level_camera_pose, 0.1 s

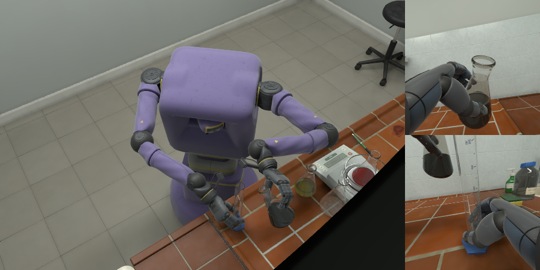R 99 1253 690, 77 63 -9, 7 -21 -97, 20, tips 17 23 105, 26 59 106, 7 59 106. L 207 1072 640, -4 59 -81, -63 62 48, 48, tips 18 -5 106, 26 -69 106, 7 -69 106. Camera 1291, -2 75 66, 100 3 0
R525813422577563491507479403020t500500500i500500500m500500500 L552768410496559419437562548048t500500500i500500500m500500500

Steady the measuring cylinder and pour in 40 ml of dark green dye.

R525814422577563492507479402005t497506498i500494498m500497499 L548764409497555416450572548033t499458489i500528489m500516496
